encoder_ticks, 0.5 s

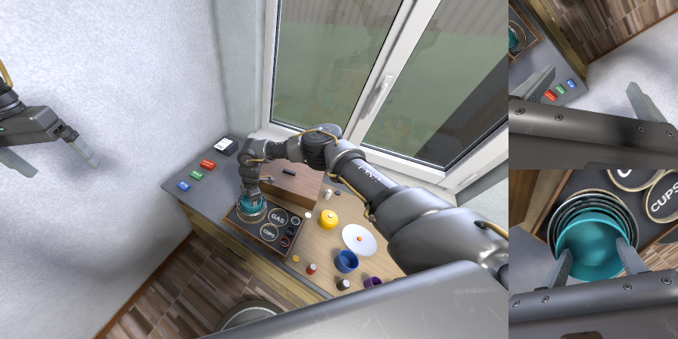R joints 80 7 -110 68 -67 -2 53, 565 -101 111, 0 0 -100, -99 -15 0, 68. L joints 146 37 -131 108 -76 39 150, 470 330 521, 0 0 -100, 0 100 0, 110. Torso joints 841. Base. Camera 129 -18 778, 68 -15 -72, -22 -98 0
2955,2128,801,2818,1288,2027,2655,68,3706,2474,562,3282,1187,2491,3758,110,841,0,0,2048

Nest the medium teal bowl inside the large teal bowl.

2907,2106,780,2744,1330,2021,2613,70,3707,2475,562,3283,1187,2490,3758,110,841,0,0,2048
